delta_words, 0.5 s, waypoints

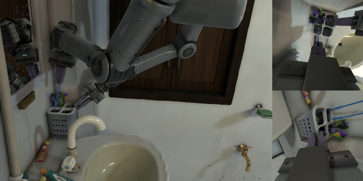R -242 506 1020, -75 62 -23, -64 -76 3, 12. L -300 363 959, -20 98 1, 98 20 -4, 4. Base. Camera 642, 2 38 93, 100 -5 0

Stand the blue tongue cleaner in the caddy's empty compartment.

R right 0 tipaway 0 close 3 L left 10 down 87 away 4 tipaway 0 open 1 B500500500
